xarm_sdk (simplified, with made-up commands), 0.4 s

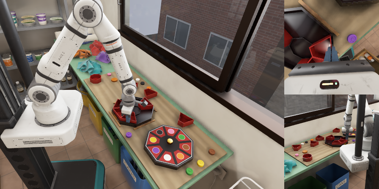R 437 22 875, 0 0 -100, -31 -95 0, 2. Base. Camera 397 -691 1601, 12 79 -61, 99 -10 6
arm.set_servo_cartesian([437.3, 22.1, 874.9, -179.9, 0.0, -17.8])
arm.set_gripper_position(13)
base.move(0.0, 0.0, 0.0)

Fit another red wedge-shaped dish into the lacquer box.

arm.set_servo_cartesian([437.3, 22.2, 874.7, -179.9, 0.0, -17.9])
arm.set_gripper_position(98)
